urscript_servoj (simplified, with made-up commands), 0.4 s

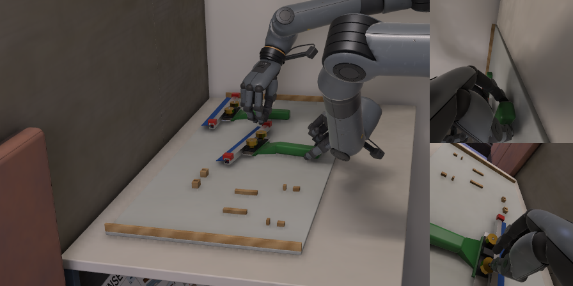R joints 71 67 -75 76 129 -53 -59, 653 -260 82, 3 7 -100, 39 92 7, 5, tips 17 36 124, 25 58 125, 6 57 125, -13 40 67. L joints 95 17 -120 91 -15 -35 85, 520 -212 25, 69 -11 -72, -2 98 -17, 16, tips 14 -23 124, 25 -68 126, 6 -44 75, -13 -40 67. Torso joints 625. Camera 238 1329 650, 30 -88 -36, -95 -30 -5
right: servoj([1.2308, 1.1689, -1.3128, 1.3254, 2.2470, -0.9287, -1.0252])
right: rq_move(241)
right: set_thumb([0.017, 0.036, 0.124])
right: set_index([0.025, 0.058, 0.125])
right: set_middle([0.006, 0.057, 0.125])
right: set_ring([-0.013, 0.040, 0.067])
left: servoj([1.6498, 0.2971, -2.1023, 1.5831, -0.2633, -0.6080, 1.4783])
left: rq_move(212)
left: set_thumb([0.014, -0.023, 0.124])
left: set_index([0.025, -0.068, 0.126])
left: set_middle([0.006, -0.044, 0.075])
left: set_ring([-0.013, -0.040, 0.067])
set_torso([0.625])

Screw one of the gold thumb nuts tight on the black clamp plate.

right: servoj([1.2313, 1.1649, -1.3124, 1.3190, 2.2473, -0.9315, -1.0265])
right: rq_move(242)
right: set_thumb([0.017, 0.037, 0.123])
right: set_index([0.024, 0.058, 0.125])
left: servoj([1.6397, 0.2965, -2.1037, 1.5739, -0.2709, -0.5997, 1.4828])
left: rq_move(229)
left: set_thumb([0.017, -0.028, 0.123])
left: set_index([0.024, -0.058, 0.124])
